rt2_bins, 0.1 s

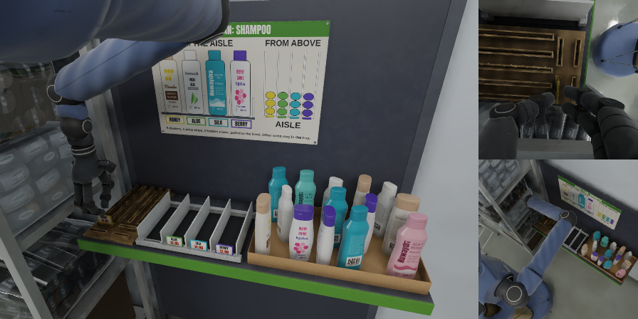R 666 191 86, 0 -1 -100, -100 1 0, 11, tips 0 -18 176, 15 16 178, -15 16 178. Base. Camera 59 -416 605, 87 22 -45, 24 -97 -2

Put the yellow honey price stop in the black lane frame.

0 129 127 120 129 128 128 236 128 128 128 128 128 128 128 128 128 128 128 128
